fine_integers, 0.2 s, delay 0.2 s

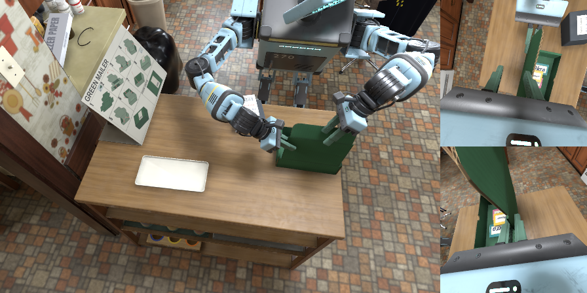R 614 -11 1020, 0 83 -56, 100 1 2, 6. L 635 75 1136, 20 -43 -88, -98 -1 -22, 44. Base. Camera 1161 -164 1879, -51 -9 -86, -15 99 -2
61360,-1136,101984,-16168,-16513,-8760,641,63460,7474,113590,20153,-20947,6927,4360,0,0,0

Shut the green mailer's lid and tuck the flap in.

61589,-1178,101307,-16372,-16501,-8589,0,60688,7513,111038,20072,-20665,6338,4960,2,-3,-7
